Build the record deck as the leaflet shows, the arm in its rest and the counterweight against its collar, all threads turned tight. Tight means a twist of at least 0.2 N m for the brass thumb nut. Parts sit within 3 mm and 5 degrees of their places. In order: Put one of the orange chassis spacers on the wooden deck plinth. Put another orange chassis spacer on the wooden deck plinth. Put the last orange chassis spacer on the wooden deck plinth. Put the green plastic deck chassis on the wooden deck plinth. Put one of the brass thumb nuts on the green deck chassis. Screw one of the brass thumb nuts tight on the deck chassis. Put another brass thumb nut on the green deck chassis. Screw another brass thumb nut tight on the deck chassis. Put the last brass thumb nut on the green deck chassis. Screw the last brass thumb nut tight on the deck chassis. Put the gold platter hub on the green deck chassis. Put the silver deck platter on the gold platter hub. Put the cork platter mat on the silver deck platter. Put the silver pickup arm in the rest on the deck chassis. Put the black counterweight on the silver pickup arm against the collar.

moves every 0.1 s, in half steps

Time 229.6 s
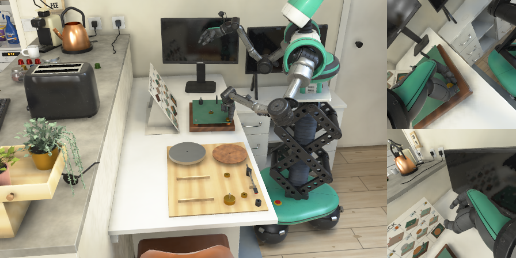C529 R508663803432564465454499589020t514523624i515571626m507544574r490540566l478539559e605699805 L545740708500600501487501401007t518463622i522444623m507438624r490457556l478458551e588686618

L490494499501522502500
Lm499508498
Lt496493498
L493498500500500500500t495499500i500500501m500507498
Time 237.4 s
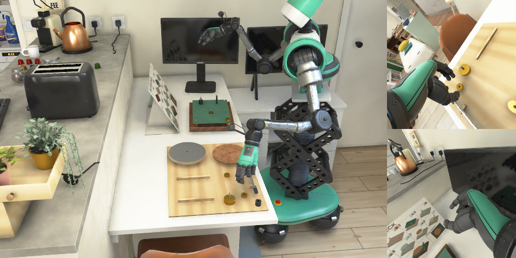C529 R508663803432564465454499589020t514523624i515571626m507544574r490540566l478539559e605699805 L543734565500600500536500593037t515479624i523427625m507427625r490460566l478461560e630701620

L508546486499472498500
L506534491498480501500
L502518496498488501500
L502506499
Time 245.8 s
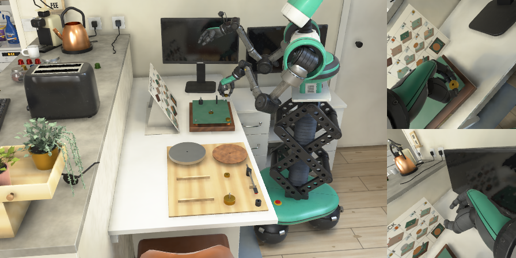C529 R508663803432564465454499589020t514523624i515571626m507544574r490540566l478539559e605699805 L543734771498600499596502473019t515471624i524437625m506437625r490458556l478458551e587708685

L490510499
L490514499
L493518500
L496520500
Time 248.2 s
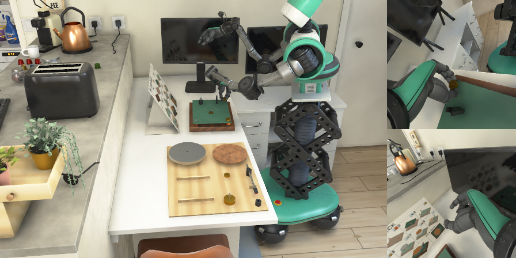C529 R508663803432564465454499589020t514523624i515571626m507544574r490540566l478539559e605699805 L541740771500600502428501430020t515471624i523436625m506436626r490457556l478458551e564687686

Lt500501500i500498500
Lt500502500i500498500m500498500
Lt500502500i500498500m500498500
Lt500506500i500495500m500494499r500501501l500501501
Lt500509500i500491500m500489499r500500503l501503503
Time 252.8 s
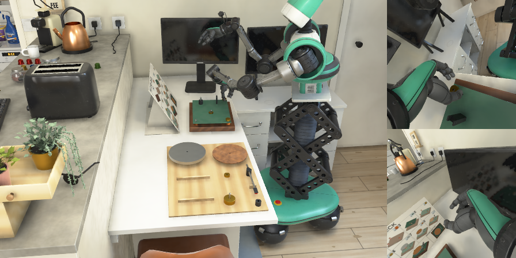C529 R508663803432565465454499589020t514523624i515571626m507544574r490540566l478539559e605699805 L543739773500600502428502430042t523482624i523425625m506425625r490460566l478460559e563684685

L492500521t495508501
L505498527t494504500e501488525
L517498527t493499500e503492520
L525498522t493493500e504500510
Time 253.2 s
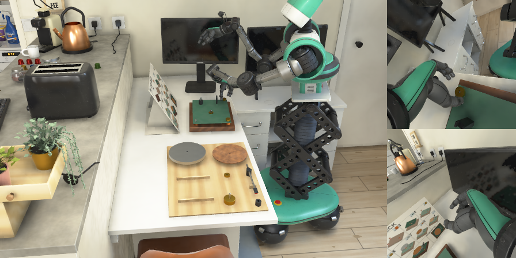C529 R508663803432565465454499589020t514523624i515571626m507544574r490540566l478539559e605699805 L544739778500600502428501430057t516497624i523425625m506425625r490460566l478460559e563682690

L533498515t494487500
L533498503t498481500
L530500491t505477500
L519500477t513477500
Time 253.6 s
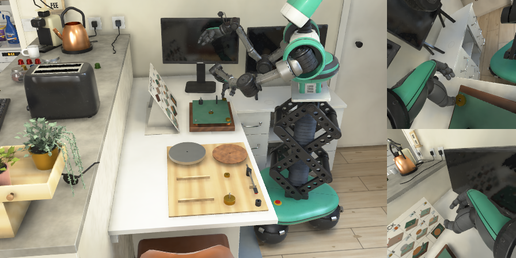C529 R508663803432565465454500589020t514523624i515571626m507544574r490540566l478539559e605699805 L549739779499600503428502431043t500483623i523425625m506425625r490460566l478460559e563684689

L506504468t516483499
L488504465
L474504474t511501500
L470504486t507507502
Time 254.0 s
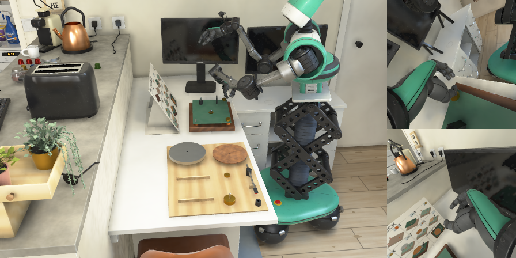C529 R508663803432564465454499589020t514523624i515571626m507544574r490540566l478539559e605699805 L547739773500600503428502431022t519462620i523425625m506425625r490460566l478460559e563685684

L470504497t505515504
L477504509t499520505
L484504517t495524505
L496506524t489526505
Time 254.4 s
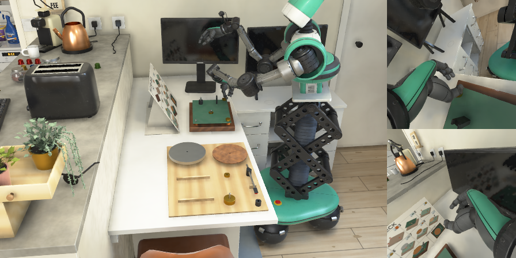C529 R509662802432564465454499589020t514523624i515571626m507544574r490540566l478539559e605699805 L544738776501600502428502430034t533474622i523425625m506425625r490460566l478460559e563683688

L504508526t482524503
L515508524t479516502
L521510515t477508501
L523512502t480498500
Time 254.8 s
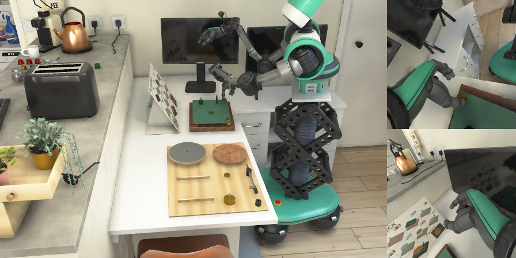C529 R508663803432564465454499589020t514523624i515571626m507544574r490540566l478539559e605699805 L548738779500600501429500430062t518502624i523425625m506425625r490460566l478460559e563683690

L519510488t485489500
L508510479t489483500
L497510476t494479500
L485510476t499478499
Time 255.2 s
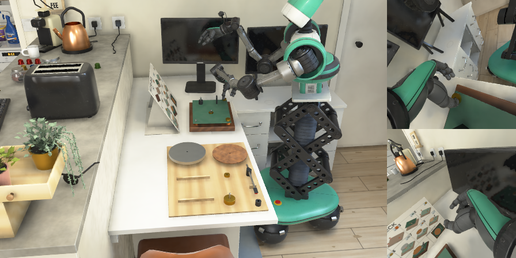C529 R508663803432564465454499589020t514523624i515571626m507544574r490540566l478539559e605699805 L548738775499600502429500430052t505492624i523425625m506425625r490460566l478460559e563685685

L478510480t503480499
L475510490t505484499
L477510500t506488499
L484510512t505493500
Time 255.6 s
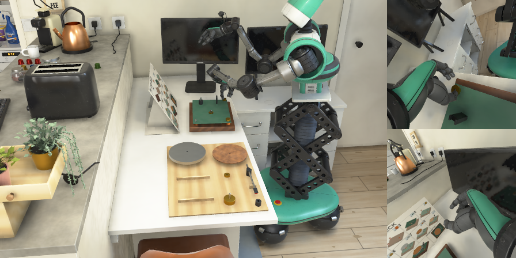C529 R508663802432564465454499589020t514523624i515571626m507544574r490540566l478539559e605699805 L543738773499600502428501430036t512476623i523425625m506425625r490460566l478460559e562684685

L495510522t504496500
L508510528t502498501e502492527
L518510529t501497500
L526512524t500494500
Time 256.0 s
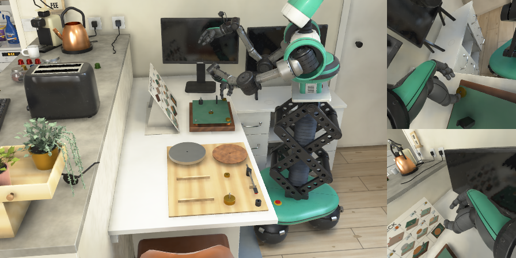C529 R508663802432565465454499589020t514523624i515571626m507544574r490540566l478539559e605699805 L544738778499600502428500430047t514487625i523425625m506425625r490460566l478460559e563682690

L533512515
L532512502t502485499
L527510490t507482499
L517510478t513482499
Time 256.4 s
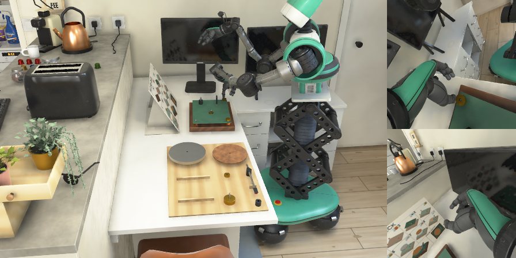C529 R508663803432564465454500589020t514523624i515571626m507544574r490540566l478539559e605699805 L549738779499600502428501431037t506477623i523425625m506425625r490460566l478460559e563683689

L506508468t516488500
L486504469t510498500
L475500478t505503501
L472502489t501509501
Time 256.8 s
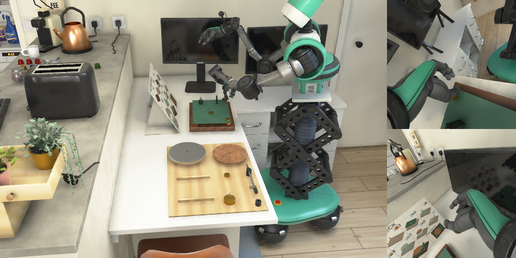C529 R508663803432564465454499589020t514523624i515571626m507544574r490540566l478539559e605699805 L546739773500600502428502431028t523468622i523425625m506425625r490460566l478460559e563685684

L472502496t497512502
L472502496t494514502
L473502491t492514502
L484502493t491509501
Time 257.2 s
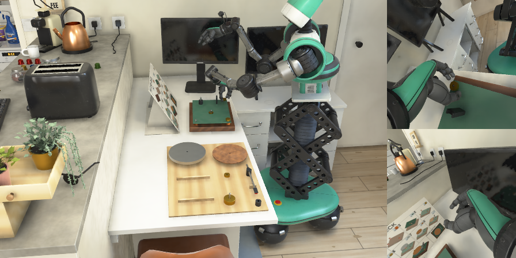C529 R508663803432564465454499589020t514523624i515571626m507544574r490540566l478539559e605699805 L541740772500600502428502430042t519482624i523425625m506425625r490460566l478460559e562683685

Lt495502500
Lt497499500
hold
Lt500498500
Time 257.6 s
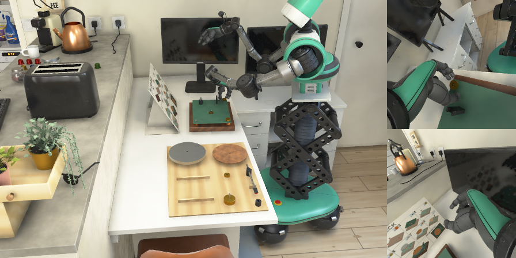C529 R508663803432564465454499589020t514523624i515571626m507544574r490540566l478539559e605699805 L541740772500600502428502430043t515483624i523425625m506425625r490460566l478460559e562683685

L510498505
L517498513
L514498519
L505498523
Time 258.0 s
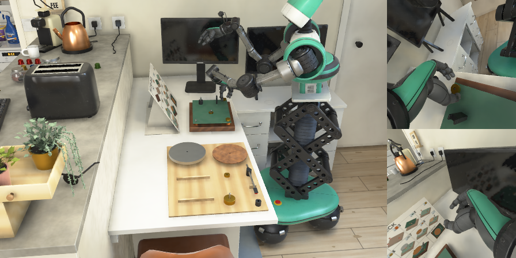C529 R508663803432564465454499589020t514523624i515571626m507544574r490540566l478539559e605699805 L543740774500600502428501430045t516485625i523425625m506425625r490460566l478460559e563684686

L508498528
L516498530t498495499
L527498525t499491499
L534498517t501486499
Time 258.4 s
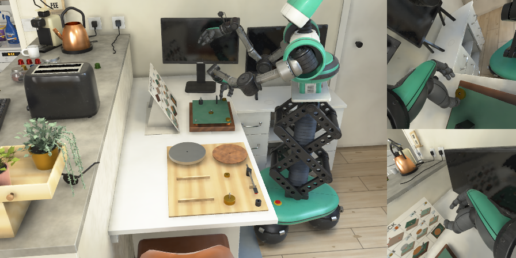C529 R508663803432565465454499589020t514523624i515571626m507544574r490540566l478539559e605699805 L545740779500600502428501430054t508494624i523425625m506425625r490460566l478460559e563683690

L534498502t505482499
L530498488t511480500
L515502474t515486500
L501502467t515494501e492502468
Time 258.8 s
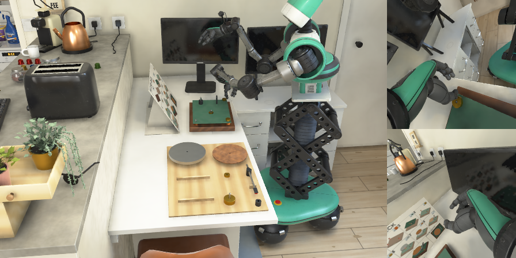C529 R508663803432564465454499589020t514523624i515571626m507544574r490540566l478539559e605699805 L550739776500600502428501431033t516473623i523425625m506425625r490460566l478460559e564685687

L484500470t506501500
L473500479t501506501
L471500492t497509501
L473500498t494511502
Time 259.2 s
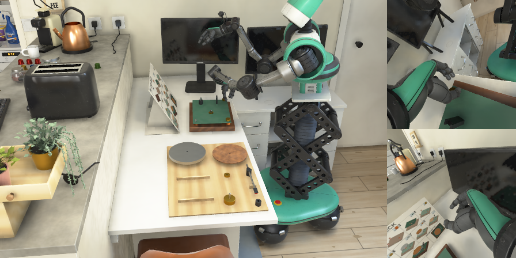C529 R508663803432564465454499589020t514523624i515571626m507544574r490540566l478539559e605699805 L545740772500600502428502430035t523475623i523425625m506425625r490460566l478460559e562684684

L472502496t491511501
L475502494t490508500
L487502494t497502500
Lt500499500
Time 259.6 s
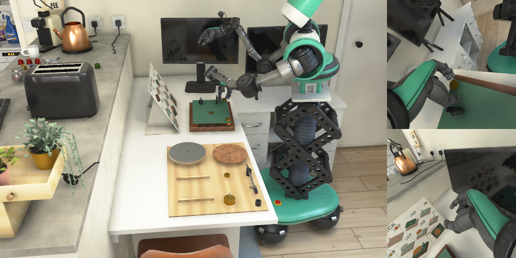C529 R508663803432565465454499589020t514523624i515571626m507544574r490540566l478539559e605699805 L541740772500600502428502430045t513485624i523425625m506425625r490460566l478460559e562683685

L501498497t502497500
hold
L500500500500494500500
L500500500500460500500
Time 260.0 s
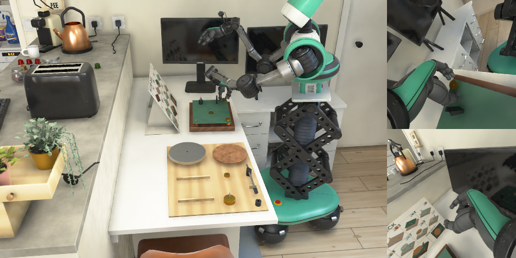C529 R508663803432564465454499589020t514523624i515571626m507544574r490540566l478539559e605699805 L541740771500600502432502427042t515482624i523425625m506425625r490460566l478460559e562683684

L500500500500426500500
L499500498500408500500
L502500499500406500500
L503498501501406502500
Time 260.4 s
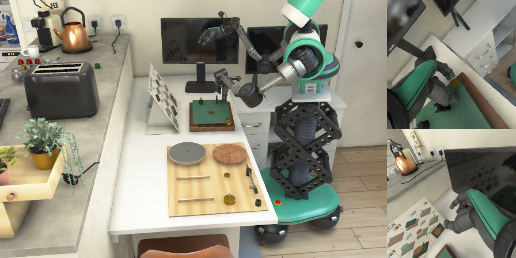C529 R508663803432564465454499589020t514523624i515571626m507544574r490540566l478539559e605699805 L541740771499600501491500400042t515482624i523425625m506425625r490460566l478460559e563689670

L504500502501406502500
L501500502501404502500
L500500500501404502500
L501498502501404502500
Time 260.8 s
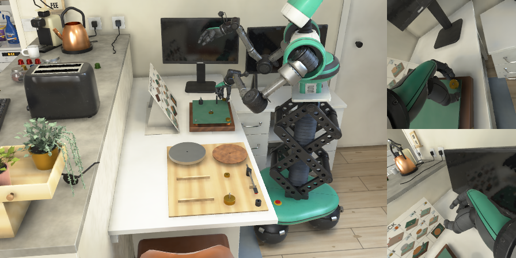C529 R508663803432564465454499589020t514523624i515571626m507544574r490540566l478539559e605699805 L541740771499600500557501418042t515482624i523425625m506425625r490460566l478460559e569695666

L501498502501404502500
L499498503498404501500e534528563
L498500501498410501500
L500500500498444501500
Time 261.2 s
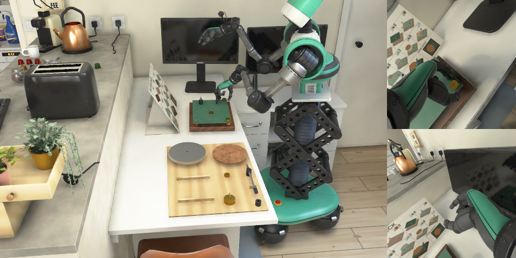C529 R508663803432564465454499589020t514523624i515571626m507544574r490540566l478539559e605699805 L541740772499600500595501469042t515482624i523425625m506425625r490460566l478460559e576702678

L502500499497478502500
hold
hold
hold
hold
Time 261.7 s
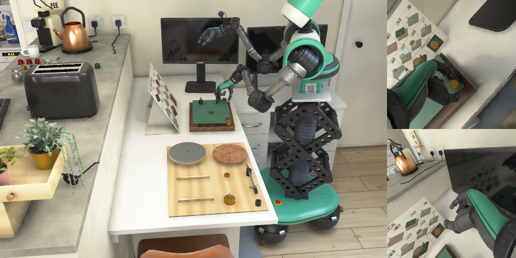C529 R508663803432564465454499589020t514523624i515571626m507544574r490540566l478539559e605699805 L541740771498600499596502473042t515482624i523425625m506425625r490460566l478460559e577702681

L503498505
L505498509t500498500i500501500m500503500
Lt500492500i500507500m500508500
Lt500489500i500511500m500512500
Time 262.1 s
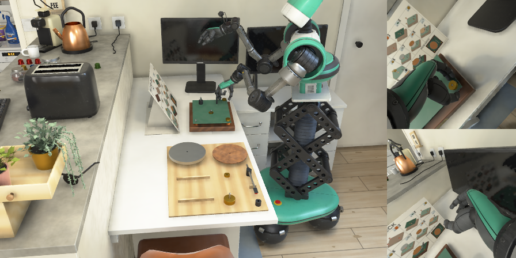C529 R508663803432564465454499589020t514523624i515571626m507544574r490540566l478539559e605699805 L542740773498600499596501473038t515480624i523427625m506428625r490460566l478460559e578702682

Lt500489500i500511500m500510500
Lt500497500i500504500m500505500
L502500499i500504500m500499499
Lt501489497i499504499m499508497r500500499
Lt502475491i498511496m499514494r500500497l501500498
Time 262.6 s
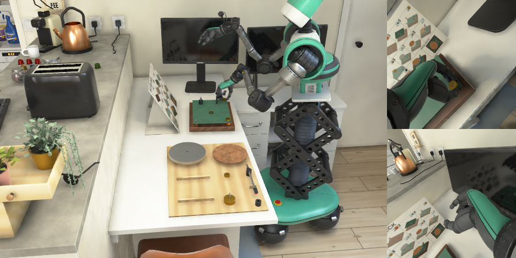C529 R508663803432564465454499589020t514523624i515571626m507544574r490540566l478539559e605699805 L542740772498600499596502473020t515471624i523437625m506434625r490460566l478460559e578702682

Lt503471488i498513495m499517493
Lt502478492i499510497m500514495r500500497l501499497
Lt502478492m500515494r500500497
Lr500500497l500500498
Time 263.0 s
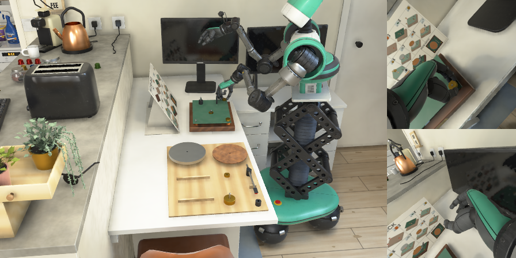C529 R508663803432564465454499589020t514523624i515571626m507544574r490540566l478539559e605699805 L542740772498600499596502473018t516469624i524438625m507434625r490460562l479460556e578702682

Lt501480493m499515494r500500497l500500498
L500498500500506500500t501482494i498508497m499513495r500500497l500500498
L501498497500538500500t501483494i499507497l500499498
L499500494500572500500t500484495i499507498r500499497l500499498e470484436
